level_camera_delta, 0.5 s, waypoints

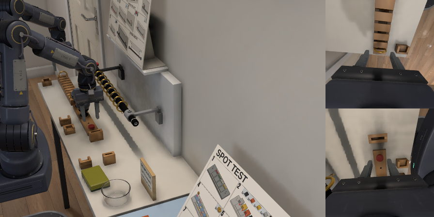R -304 882 1583, 0 100 0, -92 0 -39, 44. L -515 873 2081, 0 100 0, -92 0 -40, 62. Base. Camera 954, -1 47 88, 100 2 0

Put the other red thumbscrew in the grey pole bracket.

R500504502500500500500 L500499499500500501500 B500500500
